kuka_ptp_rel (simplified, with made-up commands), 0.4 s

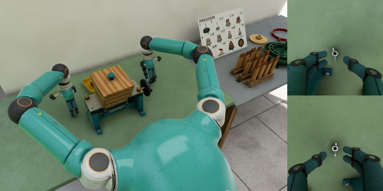R joints 120 65 -86 75 104 -90 -144, 603 -255 49, -10 0 -100, -100 1 10, 37, tips 0 -28 145, 12 26 146, -12 26 146. L joints 132 61 -103 80 -66 80 40, 590 207 49, -8 0 -100, 100 -2 -8, 37, tips 0 27 145, 12 -27 146, -12 -26 146. Torso joints 330. Base. Camera -283 274 921, 62 -35 -70, -49 -87 -1

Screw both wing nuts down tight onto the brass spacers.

R: PTP_REL {A1 -1.67, A2 -0.01, A3 -0.13, A4 0.20, A5 -0.41, A6 1.76, A7 3.70}
R: GRIP(30.1)
R: SET_thumb({thumb_x 0.0, thumb_y 4.7, thumb_z 0.0})
R: SET_index({index_x 0.0, index_y -4.6, index_z 0.1})
R: SET_middle({middle_x 0.0, middle_y -4.1, middle_z 0.1})
L: PTP_REL {A1 -1.33, A2 0.01, A3 -0.63, A4 0.57, A5 -0.32, A6 -2.15, A7 5.22}
L: GRIP(29.7)
L: SET_thumb({thumb_x 0.0, thumb_y -3.6, thumb_z 0.1})
L: SET_index({index_x 0.0, index_y 3.6, index_z 0.1})
L: SET_middle({middle_x 0.0, middle_y 3.6, middle_z 0.1})
